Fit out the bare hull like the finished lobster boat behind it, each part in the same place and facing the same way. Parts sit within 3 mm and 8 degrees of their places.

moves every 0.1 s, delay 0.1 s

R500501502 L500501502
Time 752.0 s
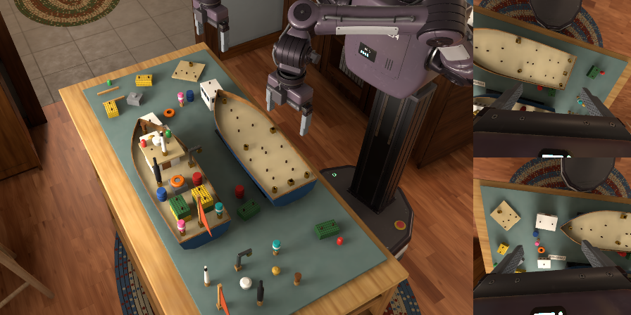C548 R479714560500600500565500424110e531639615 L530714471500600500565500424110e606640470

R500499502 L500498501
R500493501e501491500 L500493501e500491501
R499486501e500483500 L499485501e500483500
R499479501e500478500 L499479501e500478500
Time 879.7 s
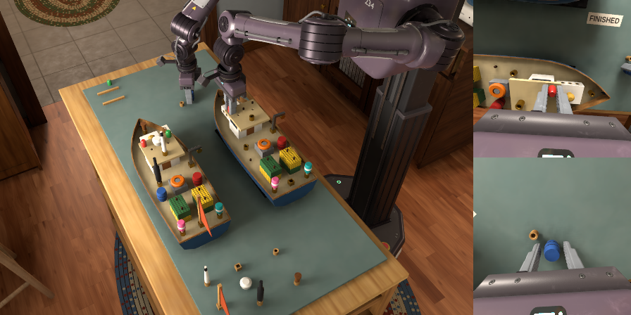C548 R456778568500600500502500600043e503668610 L493744514500600500452500588015e545650467

hold
hold
R502500500500500501477 L502500500500500500510
hold
hold
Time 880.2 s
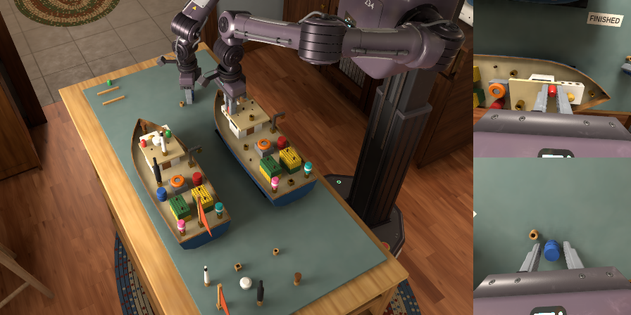C548 R456778568500600500502500600043e504668610 L493744514500600500452500588015e546650467

hold
hold
hold
hold
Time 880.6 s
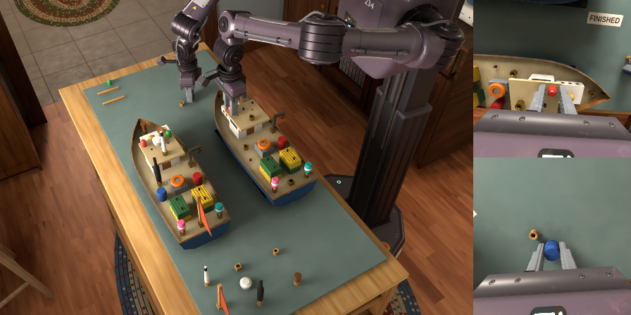C548 R456778568500600500502500600027e504668610 L493744514500600500452500588025e546650467

hold
R501496500500500500492 L502497499
R501490499 L502491499
R502484497 L502483498500500501513
R504481494 L503477497
R505478486 L504478493500500500500e506482498
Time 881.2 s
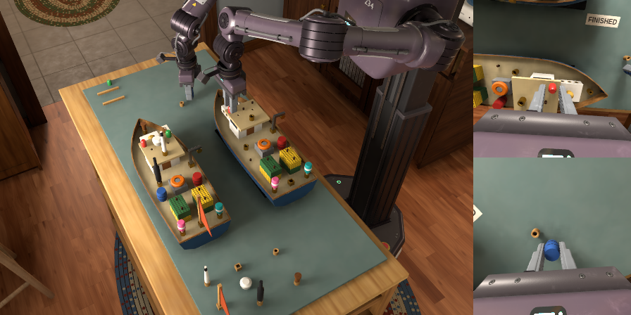C548 R456773568500600499502501600027e504665612 L493738514499600500452500588025e547646466

R508478475 L506486486e508481495
R512479464 L510494474e510485485
R515480457 L514502461
R516479455 L517507452
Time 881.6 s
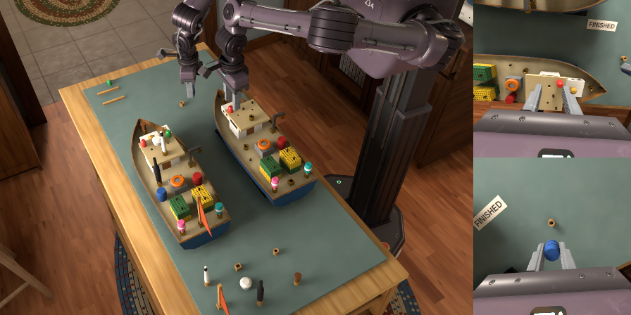C548 R460764556500600499502501600027e503661606 L495733506500600500452500588038e552640458

R518479456 L519510449
R519479457e497489471 L519510450
R520478458 L519510451
R521479459 L519510451
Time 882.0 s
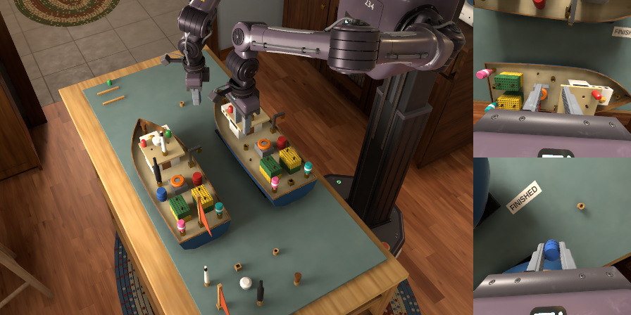C548 R467754536500600500502500600027e501656595 L503737483500600500452500588038e561640441

R522479459 L519510450
R524479459e503486466 L518510450
R525479460e505483465 L518511450
R526480461e508481465 L518512451
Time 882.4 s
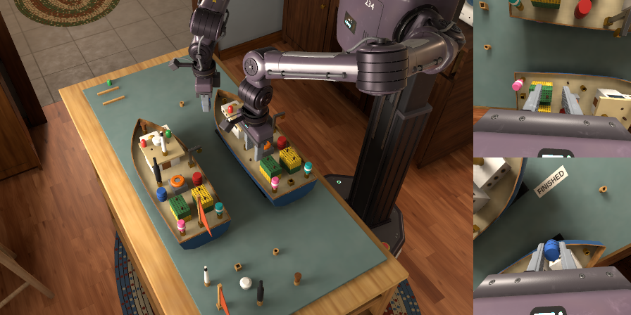C548 R477745518499600500502500600027e503651582 L511741461500600500452500588038e573642428

R527482462e510482465 L518513452e523511480
R528486463e510489465 L518515453e524519479
R530490463e511495465 L517516452e522519481
R531497464500499499500e513494464 L517517452e521516486
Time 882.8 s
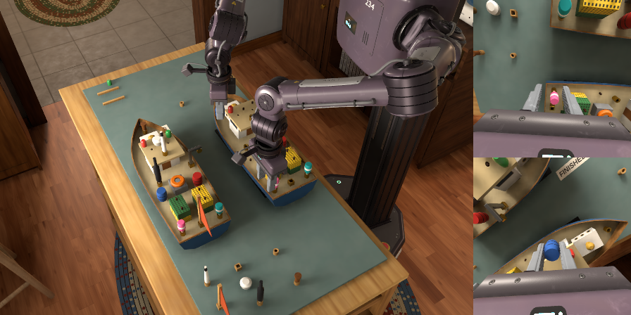C548 R488737501499600500502500600027e507645568 L518747440500600500452500588038e585649419

R530503466e514498465 L517517453e520518487
R528512471 L517517453
R526524475 L517517454
R521530481 L517516454e512514494
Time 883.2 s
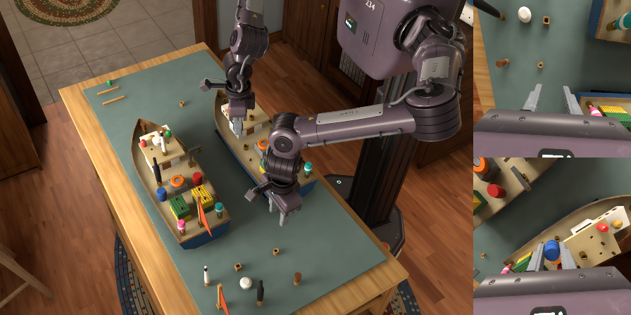C548 R501740486500600500501500600027e512648554 L526755418500600501452500588038e594655414

R514528487 L516516454e510515495
R509523493 L516515457e508515496
R505517498 L514513464e504512498
R503510500 L511510474e501508499
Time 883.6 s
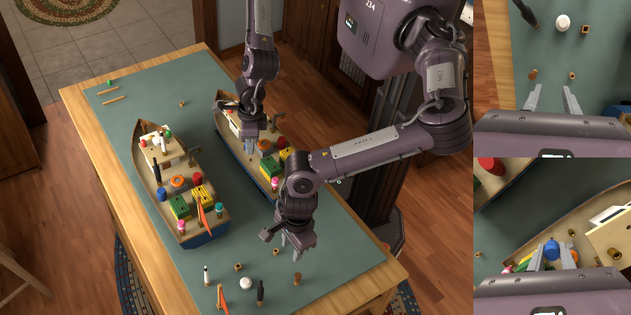C548 R507751480500600500501500600027e513654549 L532762398500600501452499588038e599661412

R501505501 L507506484
L503503491
L502502496
L501501499
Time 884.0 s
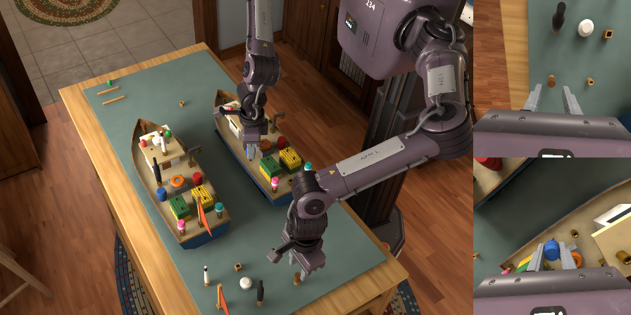C548 R507753480500600500501500600027e514655549 L535764391500600500452500588038e599663411

R501500502 L501500501
hold
hold
hold
hold
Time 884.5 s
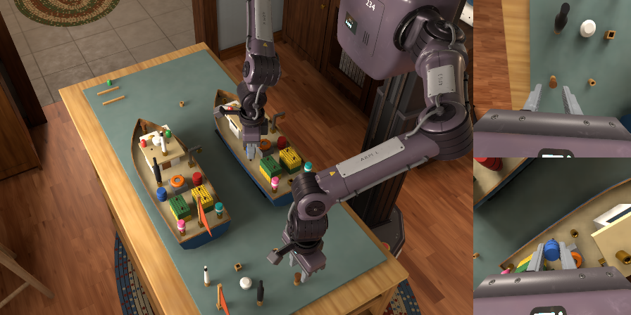C548 R507753480500600500501500600027e514655549 L535764390500600500452500588038e599663411

R500501502
R500501503 L500500503
R500501504 L500500504
L500500503
hold
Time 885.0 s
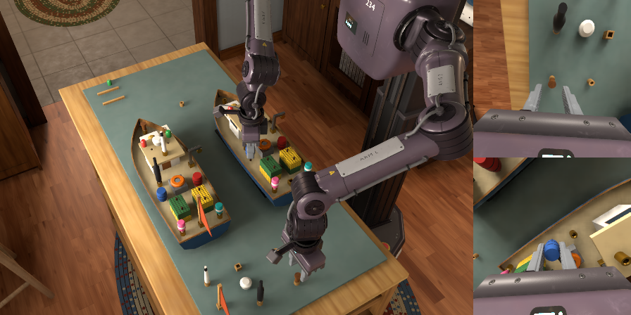C548 R507753480500600500501500600027e513655549 L534764391500600500452500588038e599663412

hold
R502506501 L501506501
R502511501 L501512501
R502511501 L501516502
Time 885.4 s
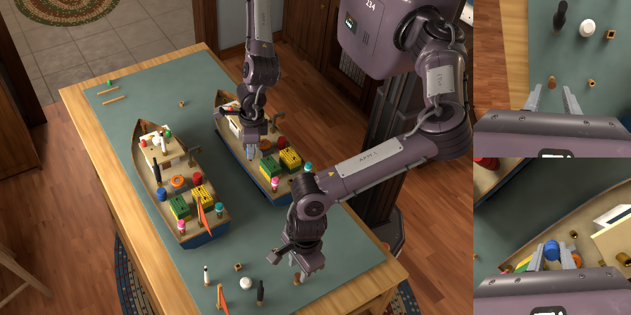C548 R507756480500600500501500600027e513656549 L534767391500600500452500588038e598664412

R500508501 L501518502
R501507502 L501515501
R501506502 L501510501
R501506502
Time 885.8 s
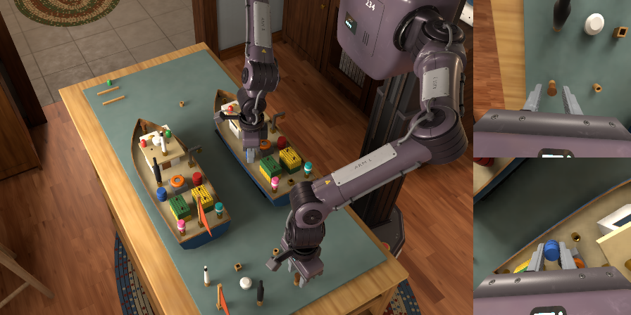C548 R507759480500600500501500600027e513658548 L534773391500600500452500588038e596666412

R501506501 L501501502
R501504501
hold
hold
R501502502500500500510 L501500501500500500472
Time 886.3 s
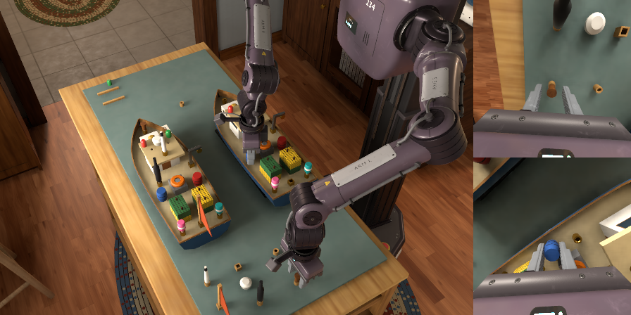C548 R507760480500600500501500600027e513659548 L535773391500600500452500588038e596667412

hold
hold
hold
hold
hold
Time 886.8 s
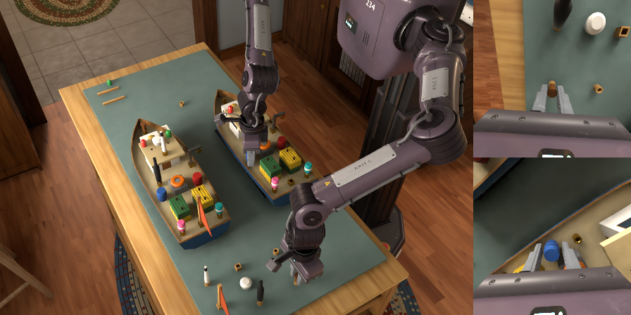C548 R507761480500600500501500600037e513659548 L535773391500600500452500588017e596667412

R501496501
R501490501 L501499502500500500493
R500481502 L501497502
R500472503 L500494501
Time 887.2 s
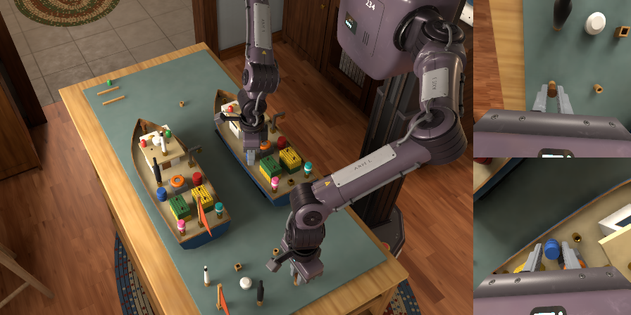C548 R507758480500600500501500600037e513657549 L535773391500600500452500588017e597666412

R498466507 L501493501
R495464513 L501492502
R490468522 L501491502
R485474531 L501491501
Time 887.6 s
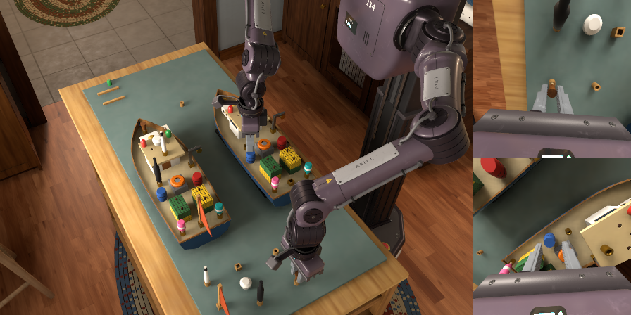C548 R505743484500600500501500600037e511648556 L535770391500600501452499588017e598665412

R481481539 L500492502
R478486543 L500491502
R477490546 L501491502
R477493546 L501492502
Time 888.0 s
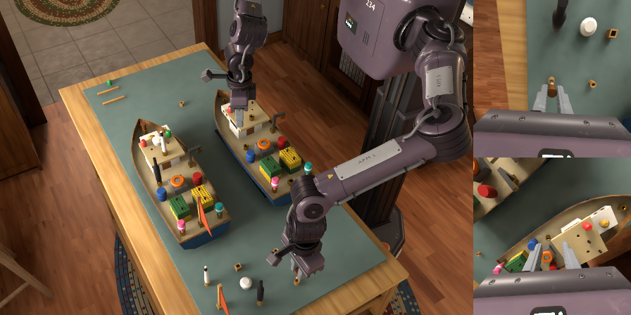C548 R496734500500600500501500600037e506643574 L535766391500600500452500588017e599663411

R478498546 L501492502
R477504546 L500492503
R477510546e499500533 L500493503
R477513546 L500493503
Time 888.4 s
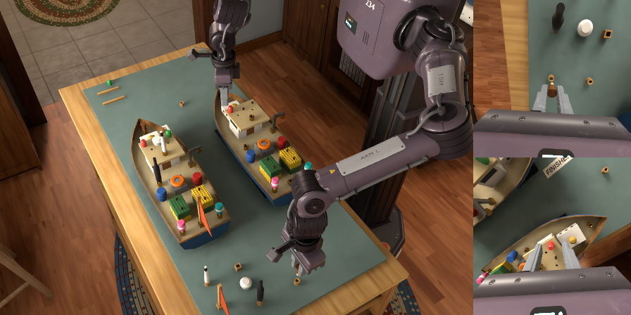C548 R486734520500600500501500600037e505642591 L534762392500600500452500588017e600662411

R477514546 L501493504
R477514545500501501500 L501493504
R477515546 L500492504
R477515546 L500492505
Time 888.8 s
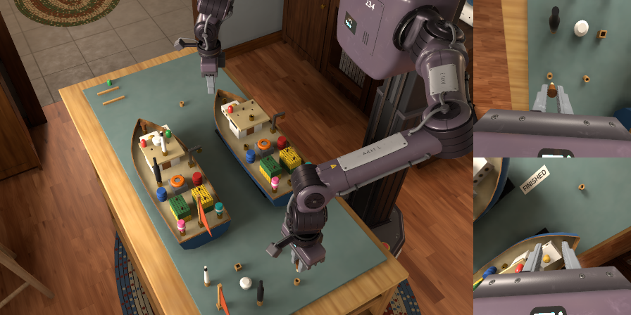C548 R475740540500600500502500600037e505645605 L534759393500600500452500587017e601661411

R477514546e504505521 L500493506
R477514545 L500493505
R478514545e503513519 L500493505
R478515545e503515518 L500493505
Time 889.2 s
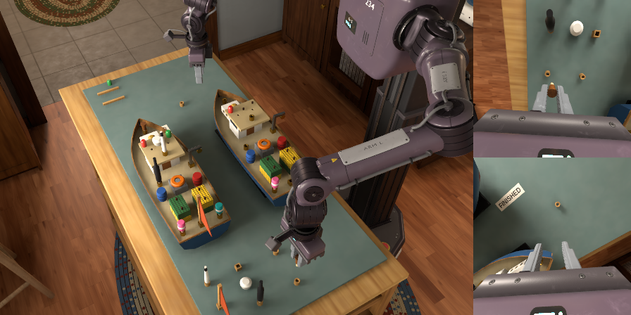C548 R465746559500600500502500600037e508649616 L534756395500600500452500587017e602660411

R477515546e503517516 L500492505
R477514546e502516512 L500492505
R478514546 L500493505
R477514544 L500493505
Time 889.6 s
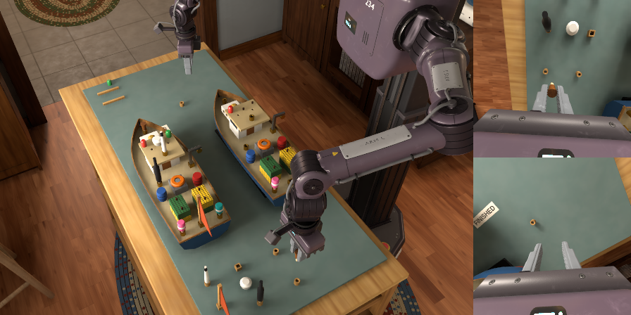C548 R454752580500600500502500600037e509655623 L533752397500600500452500588017e602659411

R478514544e498515500 L500493505
R477514545e497517498 L500493505
R478515545e496517495 L500494505
R477514544 L500494504e498496501
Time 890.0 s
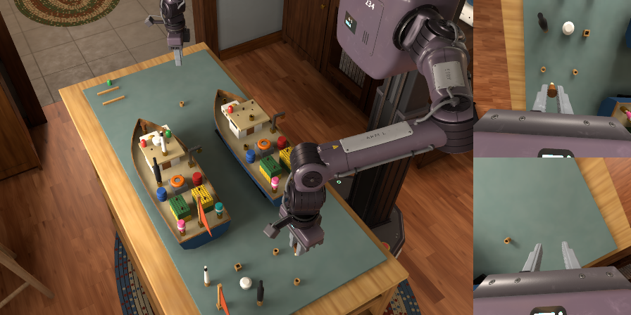C548 R444759599500600500502500600037e509662623 L533749399500600500452500588017e603658411

R480513541 L501496503
R482510534e489519479 L501497502
R488509526e491523479
R493506517e493517481
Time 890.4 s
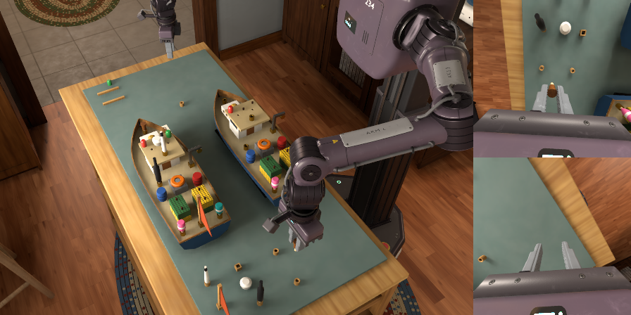C548 R435764616500600500502500600037e506669616 L533747400500600500452500588017e603656411

R497503510e495510485
R499501505e496506489
Re497503493
hold
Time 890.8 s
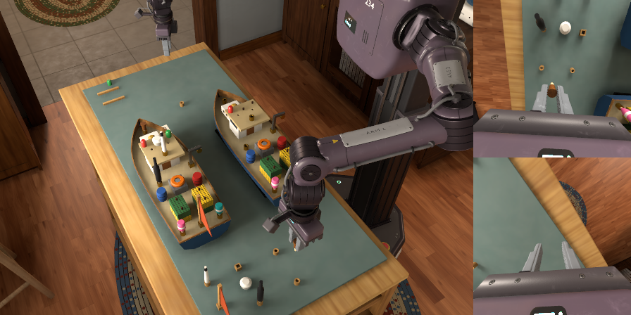C548 R433765620500600500502500600037e505672613 L533747400500600500452500588017e603657411

hold
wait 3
R504500499 L502501500
hold
R503500499
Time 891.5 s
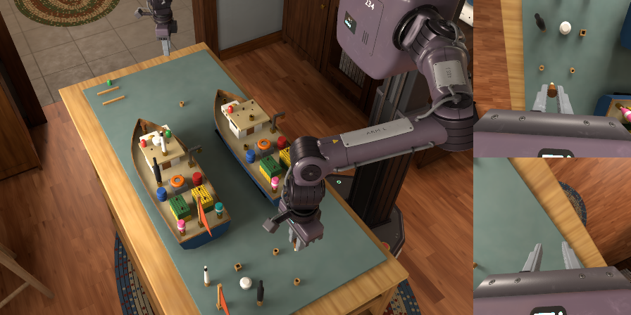C548 R433765619500600500502500600037e505671614 L533747400500600500452500588017e603657411

hold
hold
hold
B499496504
B498488511
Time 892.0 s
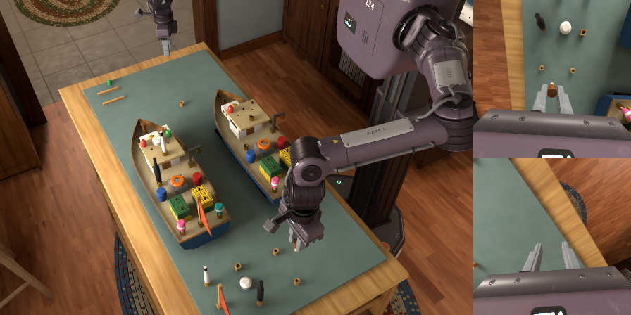C548 R433765619500600500502500600037e505671614 L533747400500600500452500587017e603657412

L501500501 B497479520
B497469528
L500499503499500500500 B496461536
B495454542
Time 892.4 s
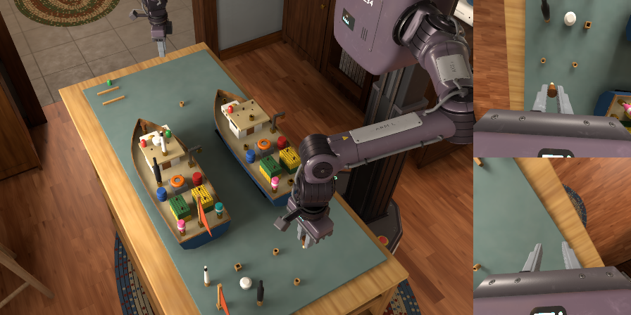C548 R426765617499600500495500600037e496672617 L540747404500600501446499584017e611657423

B495448548
B495444552
B495441555
B494440556
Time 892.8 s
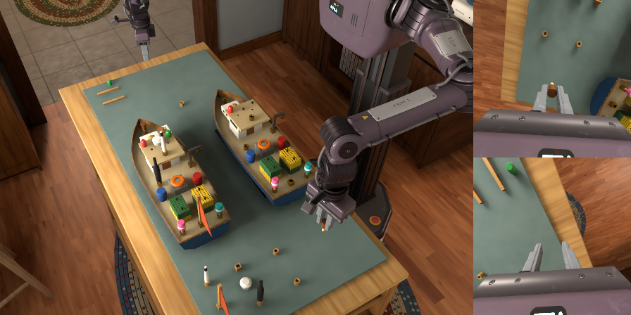C548 R409765610500600500480500598037e478671621 L555747417500600500434500575017e622657448

B494440556
B495443554
B495446550
B495451546
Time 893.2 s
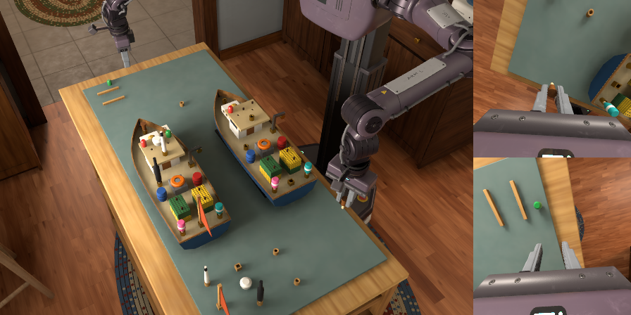C548 R393765600500600500464500593037e459672622 L569747435500600500422500562017e630657475

B496457540
B496464534
B497473526
B498482517
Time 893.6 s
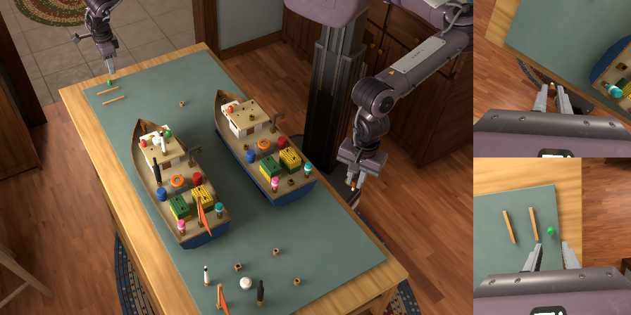C548 R382765591500600500453500588037e447672621 L576747448500600500415500553017e632657493

B499492508
hold
hold
hold
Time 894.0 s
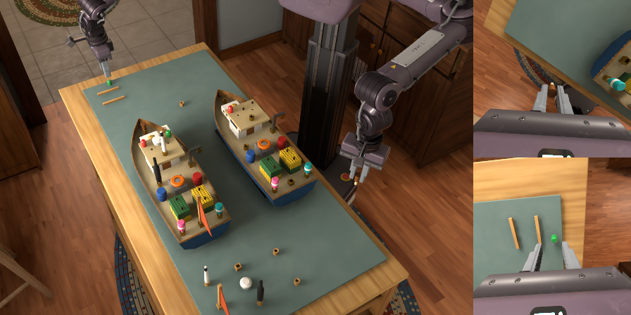C548 R381765589500600500451500587037e446671621 L578747450500600500414500551017e633657495

hold
hold
R501501506500500500494 L495499507
R501501508 L491498512
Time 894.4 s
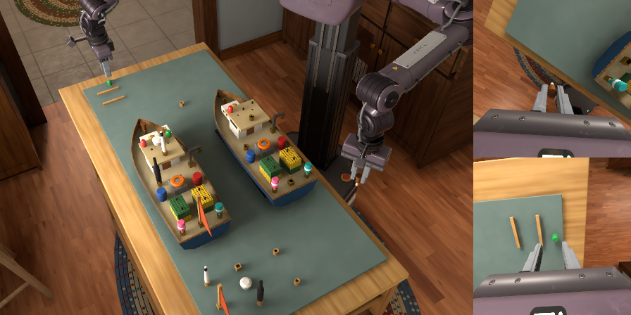C548 R381765589500600500451500587037e445671621 L578747450500600500414500551017e633657495

R501501507 L484495519
R501500504 L477493525
L470491532
L466491537e479487496
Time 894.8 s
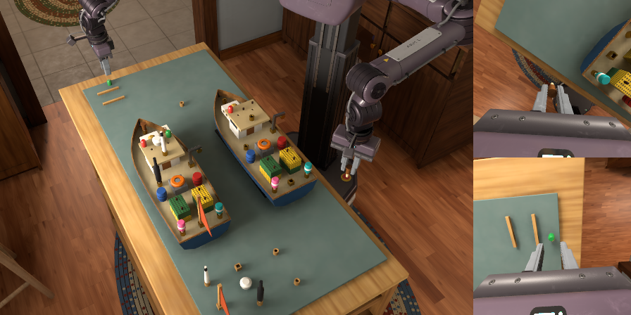C548 R380765591500600500451500587031e445671622 L569744459500600500414500551017e630656495

L464490539e475484496
R502501502 L464489539e473483497
L465490539e471483498
L465490539e469488498
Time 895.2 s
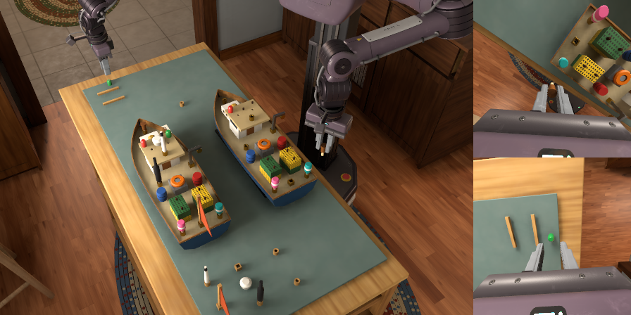C548 R380765592500600500451500587031e445671622 L553740476500600499414500551017e620648494

L465490539e467490499
L465490538e463483503
L464490538e461483505
L464490539e461490505
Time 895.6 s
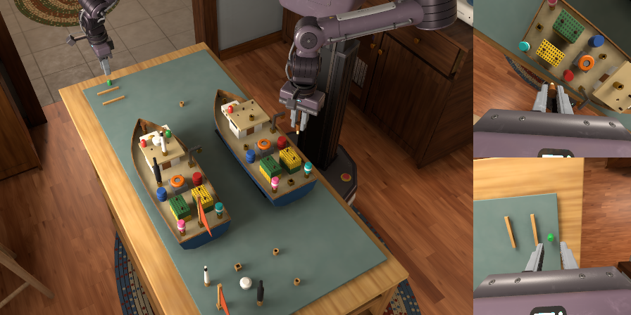C548 R380765592500600500451500587031e445671622 L537735492500600500414501551017e605642495

L465491539e460488509
L465492538e459484513
L465493538e458488515
L465495538
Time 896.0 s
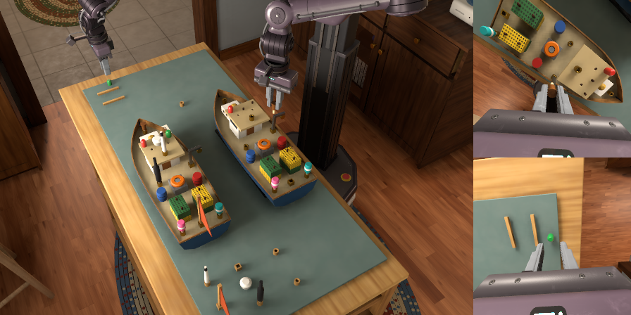C548 R380765592500600500451500587031e445671622 L520731510500600500414501551017e588637500

L465498538
L465502537
L467510536
L469518535
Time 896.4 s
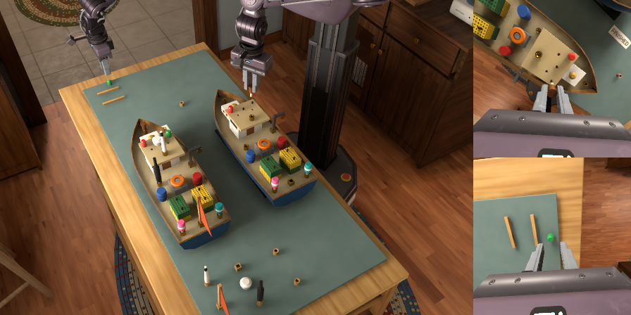C548 R380765592500600500451500587031e445671622 L504730526500600500414500551017e570639507

L469524534
L470526532
L478524525
L486520518
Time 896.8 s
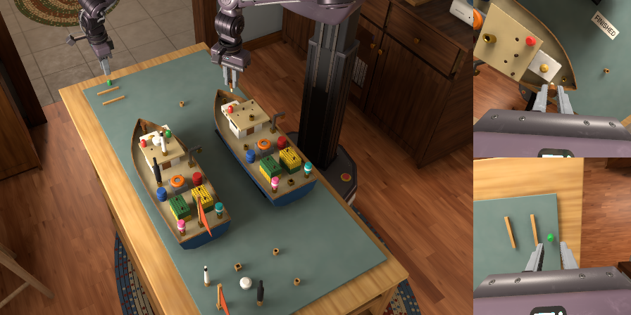C548 R380765592500600500451500587031e445671622 L490741541501600500414501551017e554646516

L493515509
L497512504500501500500
L499507502
L501504502
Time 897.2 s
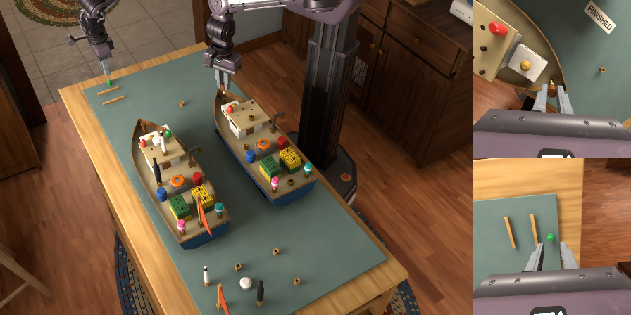C548 R380765592500600500451500587031e445671622 L487747544501600500414501552017e551650519

hold
hold
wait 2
L502500499
R504499500 L502500498
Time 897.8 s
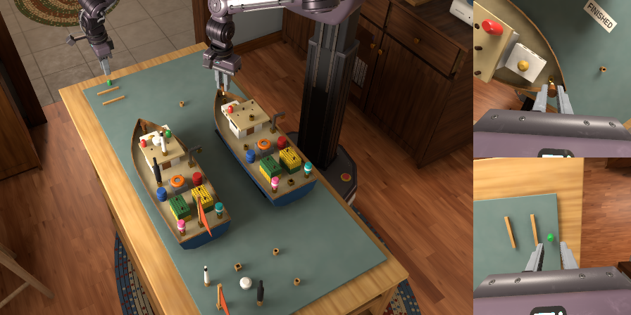C548 R380765592500600500451500587031e445671622 L487747545501600500414501552017e551650519

L503500499
hold
L502500500
hold
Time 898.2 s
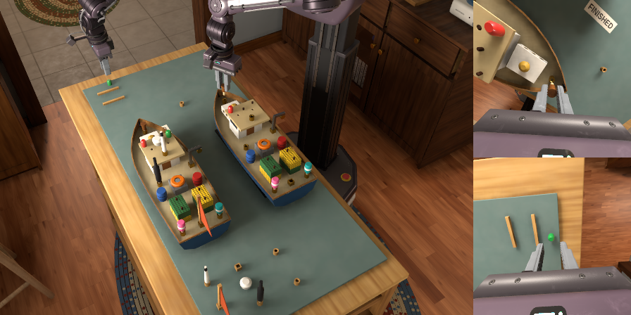C548 R380765591500600500451500587031e445671623 L487747544501600500414501552017e551650519

R503501501
R503507500 L502505500
R503515500 L502511499e498503502
R503523500 L502511499
R503528500 L501508499
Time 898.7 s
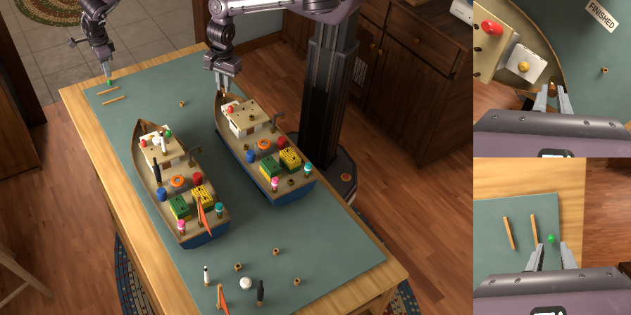C548 R380770591500600500451500587031e446675620 L487750544501600500414501552017e551651519

R503524500 L501506500
R503516501 L502506501
R503508501 L502509501
L502512500
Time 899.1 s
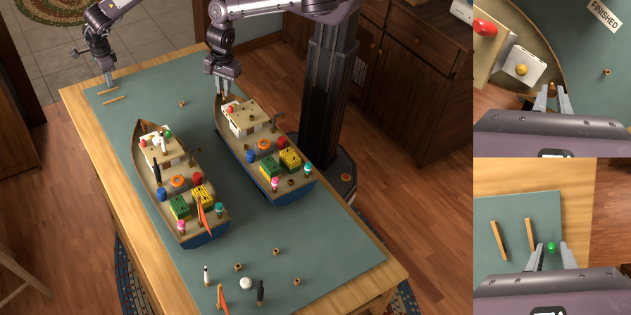C548 R380779591500600500451500587031e448682615 L487753544501600500414501552017e550653519

L502510500
hold
hold
R503499501500501500478 L502501500500500500510
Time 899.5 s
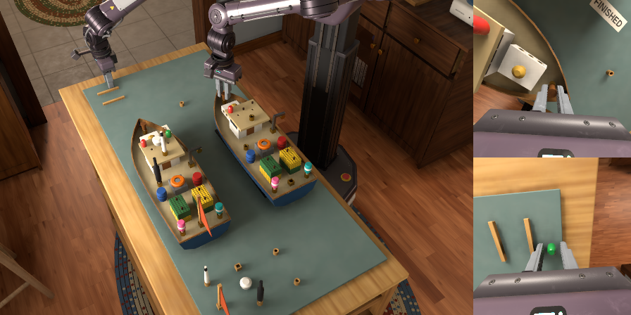C548 R380779591500600500451500587031e448682615 L487755544501600500414501552017e550654519

hold
R504500501500500500500
hold
hold
